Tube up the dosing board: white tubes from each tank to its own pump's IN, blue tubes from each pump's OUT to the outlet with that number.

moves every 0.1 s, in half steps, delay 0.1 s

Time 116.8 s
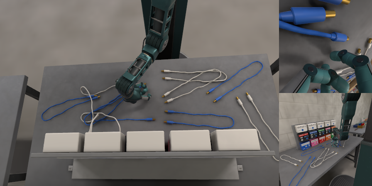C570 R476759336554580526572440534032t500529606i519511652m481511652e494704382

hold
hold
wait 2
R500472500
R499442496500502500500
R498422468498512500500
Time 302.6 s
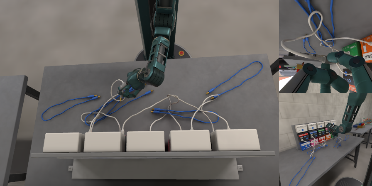C570 R450728328433569473503466406020t500529607i511506651m488507651e503681392

hold
R500490500e500490498
R500474500e500472498
R500456500e500458498
R502448500e500454498
R502448500e500456498
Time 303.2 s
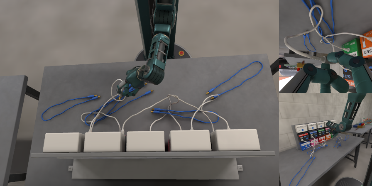C570 R450721328433569473503466406021t500529607i511506651m488507651e503676392

R500454500e500456498
R500468500e500456498
R500486500
hold
hold
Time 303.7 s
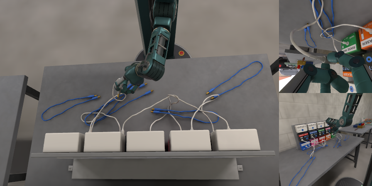C570 R451713328433569473503466406020t500529607i511506651m488507651e503666392

hold
hold
B501500502
B508500512
B519500529
B531502552
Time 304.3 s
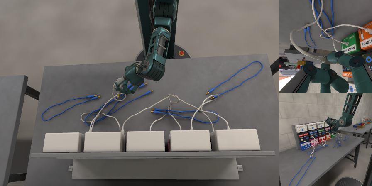C570 R451713327433569473503466406020t500529607i511506651m488507651e504666391

R505502490 B539503570
B542504575
R507500495 B540503569
B532503558
B521502539
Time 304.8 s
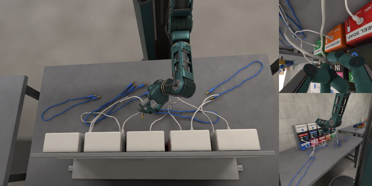C570 R480714301439569461522467408020t500529607i511506651m489507651e519666374

R493496508
hold
R492498504
hold
hold
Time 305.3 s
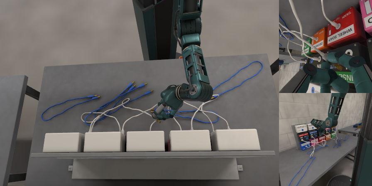C570 R490713296442569456528466410020t500529607i511506651m489506651e524666371

hold
hold
hold
hold
hold
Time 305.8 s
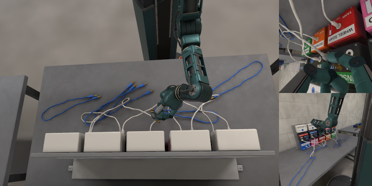C570 R490713295442569456528466410020t500529607i511506651m489506651e524666371

B500500500
E499500
E484500
E456500
E426500
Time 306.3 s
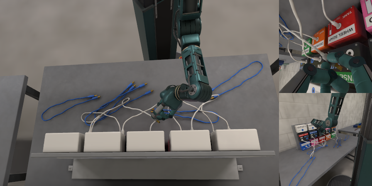C570 R490713295442569456528466410020t500529607i511506651m489506651e524666371

E410500
E416500
E443500
hold
hold
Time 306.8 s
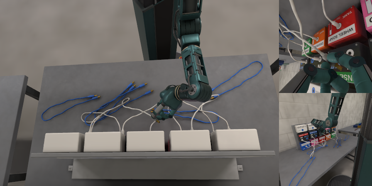C570 R490713295442569456528466410020t500529607i511506651m489506651e524666371

hold
hold
hold
hold
R478500518499504494500
R451500537499508486500
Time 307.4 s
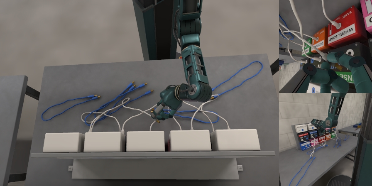C570 R489713296443570457526466410020t500529607i511506651m489506651e524666371

R426500560498512478500
R413500571497514474500
R409504579497514474500
R411508579497514474500
R417516577497512474500t500500497
